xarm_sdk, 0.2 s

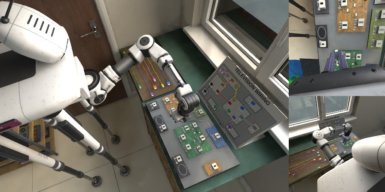R 604 -243 135, -11 15 -98, 98 21 -7, 14. Base. Camera 377 -591 1006, 11 54 -83, 93 -36 -11
arm.set_servo_cartesian([604.2, -242.9, 135.4, -175.8, -9.9, 101.3])
arm.set_gripper_position(108)
base.move(0.0, 0.0, 0.0)

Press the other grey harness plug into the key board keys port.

arm.set_servo_cartesian([615.6, -284.6, 134.1, -175.6, -0.5, 99.8])
arm.set_gripper_position(0)
